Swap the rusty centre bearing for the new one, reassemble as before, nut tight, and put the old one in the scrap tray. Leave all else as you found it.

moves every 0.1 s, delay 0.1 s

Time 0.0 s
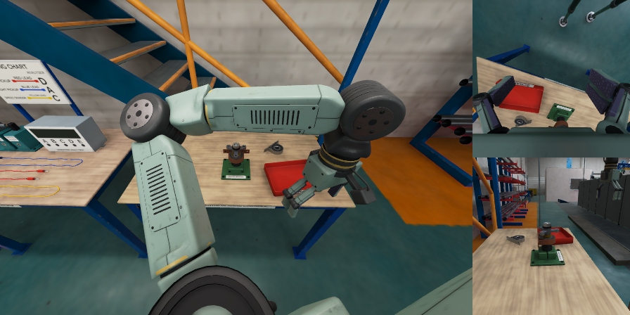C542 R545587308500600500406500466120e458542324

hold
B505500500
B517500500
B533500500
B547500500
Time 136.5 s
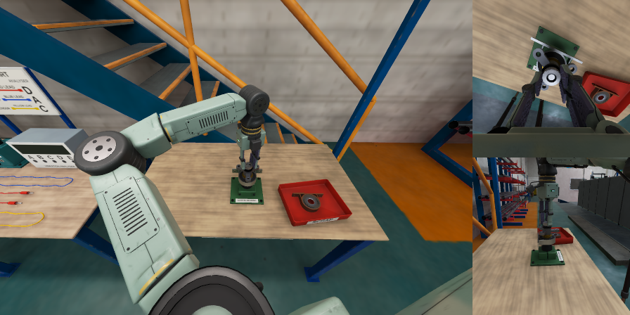C542 R510606361500600500596500528030e434558315

R500502500500560500500e500501500
R500502500499559500500
R500502500499561500500e499501500
R500502500500560500500e499498499
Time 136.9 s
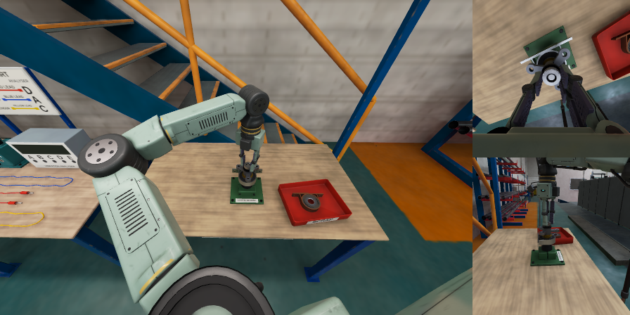C542 R510606361500600500578500437030e434560315

R500502500500559500500
R500502500499559500500e499500499
R500502500499559500500e500497499
R500501500500559500500
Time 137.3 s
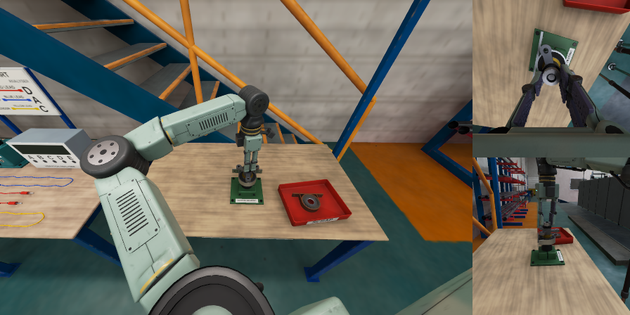C542 R510606361500600500503500400030e433559315

R500501500500559500500e500500500
R500501500499560500500e501497500
R500501500499559500500
R500501500500559500500e501501501
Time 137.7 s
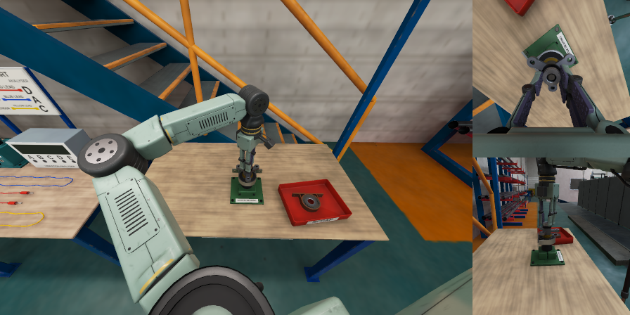C542 R510606361500600500426500432030e433560315

R500502500500560500500e500497499
R500502500500560500500
R500502500500560500500
R500502500500560500500
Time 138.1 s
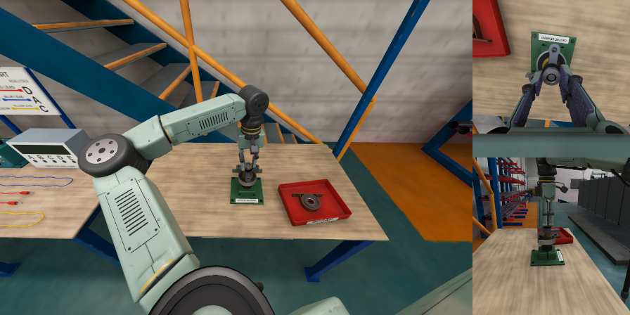C542 R510606361500600500401500512030e434561316

R500501500500559500500
R500501500500555500500
R500501500500535500500
R500501500500515500500
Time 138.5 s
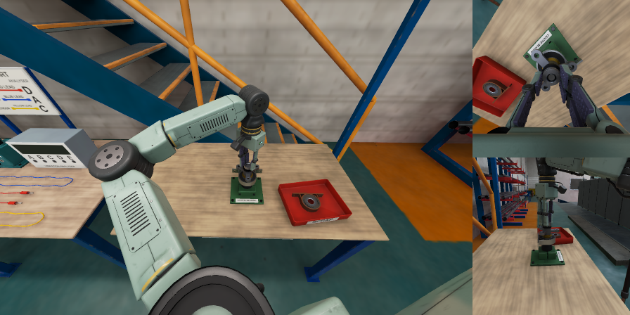C542 R510606361500600500439500579030e434566317

hold
hold
R500501500500499500510
R500500500500495500507
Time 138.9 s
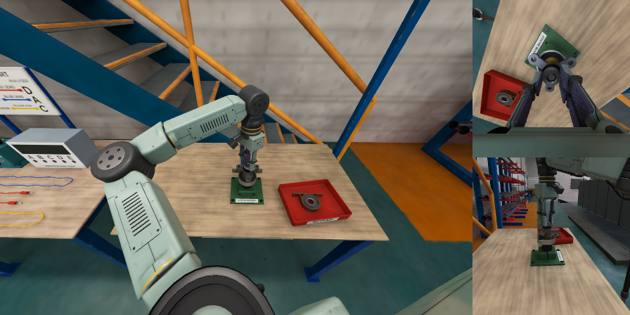C542 R510606361500600500444500583030e434566317

R499500500500475500500
R499499500500454500500e498474492
R499499500500442500500
R500499500500439500500e500471491
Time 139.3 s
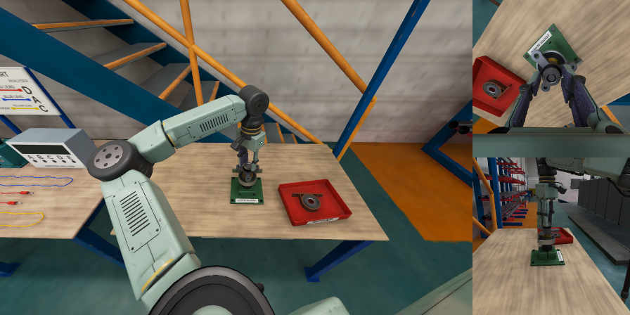C542 R510606361500600500414500552038e434558315

R500500500500440500500
R500500500500442500500e501489497
R500500500500441500500
R500500500500440500500
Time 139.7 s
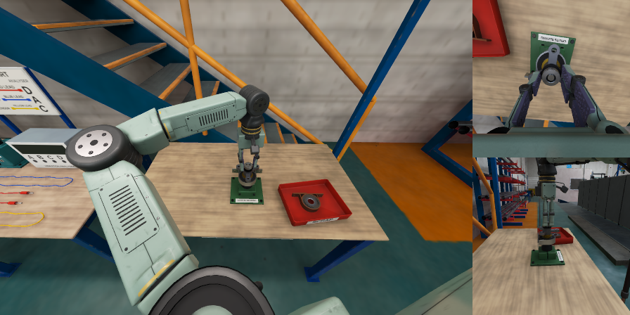C542 R510606361500600500402500479038e434553313

R500500500500439500500
R500500500500441500500e501491496
R500500500500441500500e500501500
R500500500500440500500e499505501
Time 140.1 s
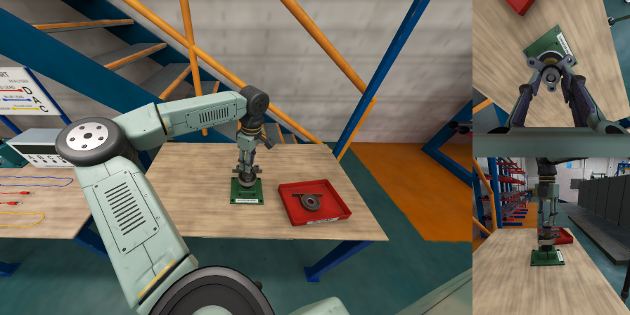C542 R510606361500600500453500412038e435548311

R500500500500440500500
R500500500500440500500e500500500
R500499500500441500500e500500500
R500500500500440500500e499503501
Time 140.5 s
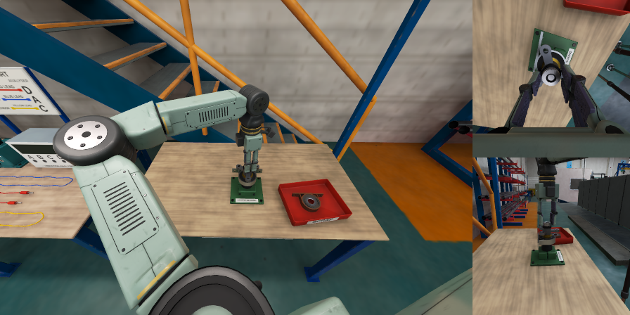C542 R510606361500600500536500407038e434548311

R500500500500441501500e500501501
R500500500500440501500e500499500
R500500500500439500500e500501500
R500500500500440500500
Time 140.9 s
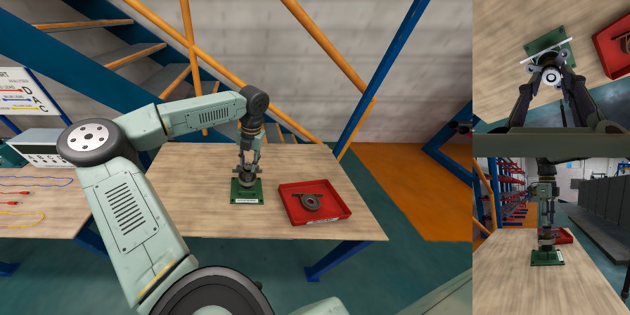C542 R510606361500600500597500476038e434548311

R500500500500439500500e500503501
R500500500500440501500
R500501500500441500500e500504502
R500500500500441500500e499502501
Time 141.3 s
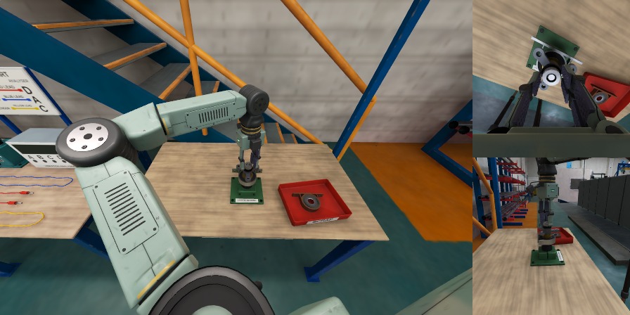C542 R510606361500600500586500550038e435547311

R500500500500441500500e500497499
R500500500500440501500e500499500
R500500500500440500500
R500500500500443500484e501491496
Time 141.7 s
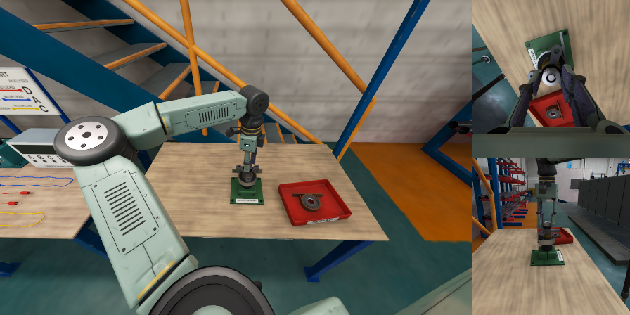C542 R510606361500600500508500600038e434547311

R500499500500464500500
R500500500500489500500
R500500500500521500500
R500500500500546500500
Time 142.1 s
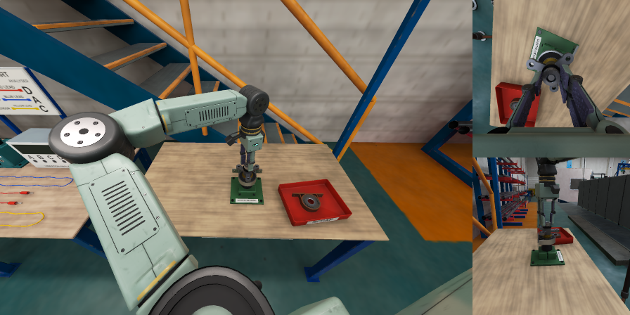C542 R510606361500600500467500595031e435545310

R500500500500557500500
R500500500500559500500
R500500500500559500500e498520507
R500500500500559500500
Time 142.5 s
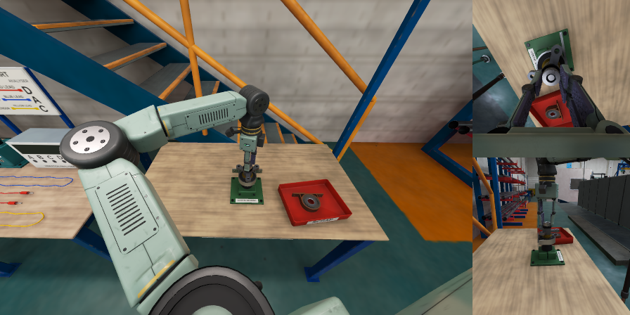C542 R510606361500600500549500587031e434553313

R500500500500560500500
R500500500500560500500
R500500500500560500500
R500500500500560500500e500501500
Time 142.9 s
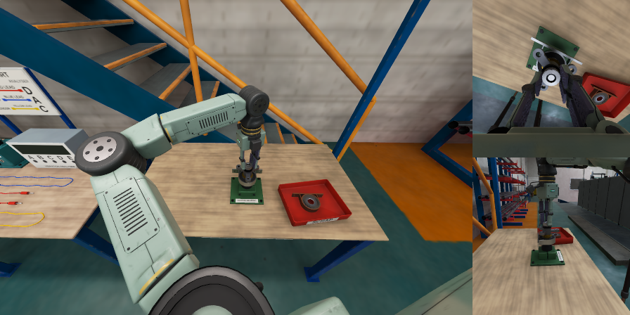C542 R510606361500600500595500530031e433558315

R500500500500559500500
R500500500500560500500
R500500500499560500500e499498499
R500500500500560500500
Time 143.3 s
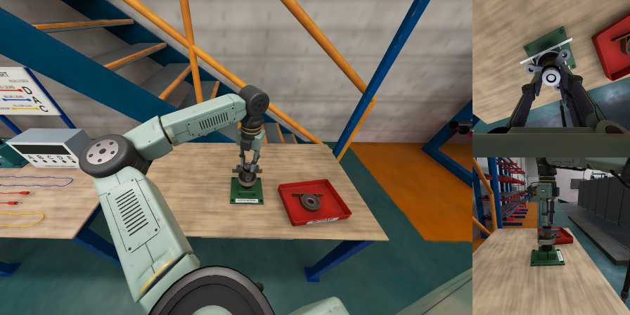C542 R510606361500600500579500438031e434560315

R500500500500560500500
R500500500499560500500e499499499
R500500500500560500500e500494498
R500500500500560500500
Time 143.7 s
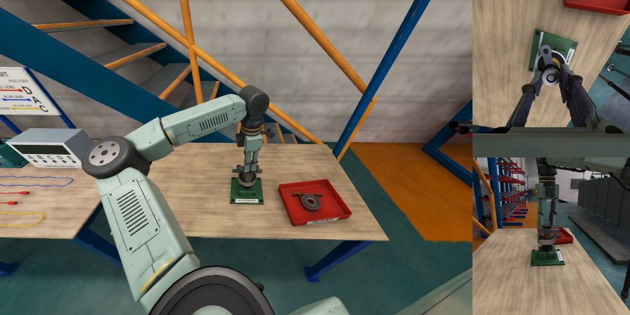C542 R510606361500600500515500401031e434560315

R500500500500559500500e500497499
R500500500500560500500
R500500500500561500500
R500500500500560500500e501497500
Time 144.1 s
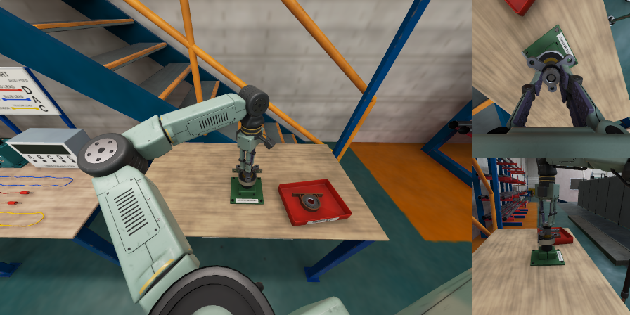C542 R510606361500600500427500431031e433561315

R500500500500561500500e501494499
R500500500500560500500
R500500500500559500500e500500500
R500500500500560500500e500496499
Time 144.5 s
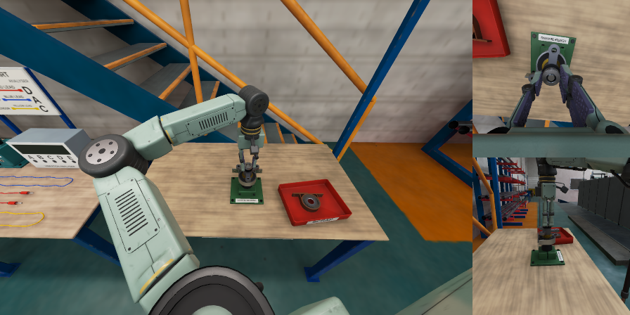C542 R510606361500600500401500511031e433560315

R500500500500561500500
R500500500500557500500
R500500500500535500500
R500500500500514500500
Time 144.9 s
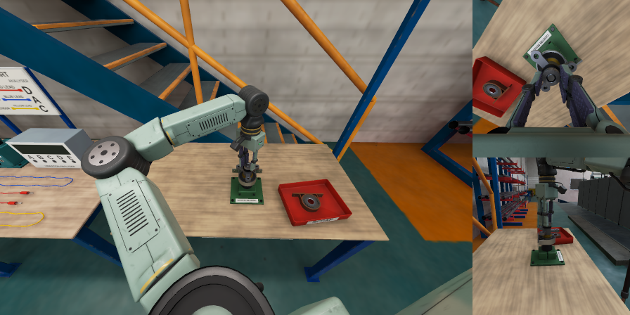C542 R510606361500600500440500580031e434563316

hold
hold
R500500500500499500510
R500500500500495500507
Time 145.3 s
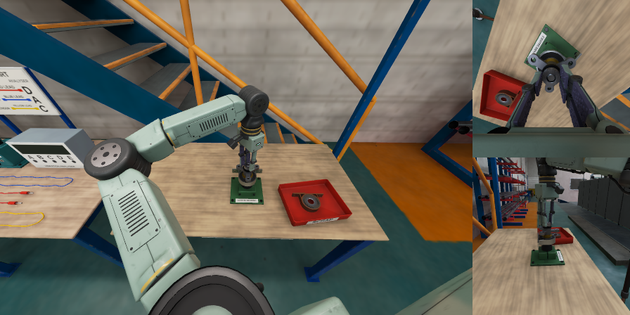C542 R510606361500600500444500583031e434563316

R500500500500475500500
R500500500500454500500
R500500500500443500500
R500500500500441500500
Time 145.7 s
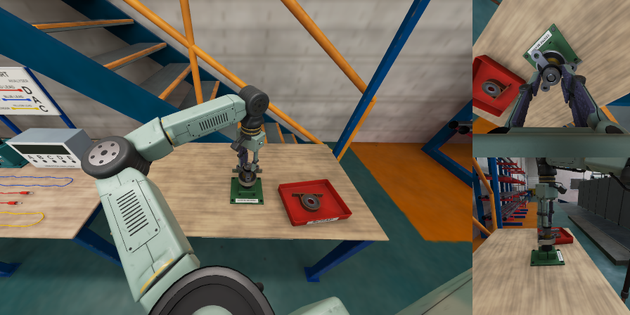C542 R510606361500600500414500551038e433559315

R500500500500440500500
R500500500500441500500
R500500500500439500500
R500500500500440500500e502480493
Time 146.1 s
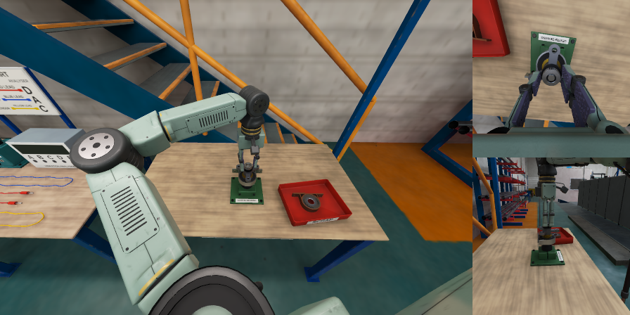C542 R510606361500600500405500468038e434552313

R499499500500441500500
R499499500500441500500e500495498
R500500500500440500500
R501501500500440500500e499505502
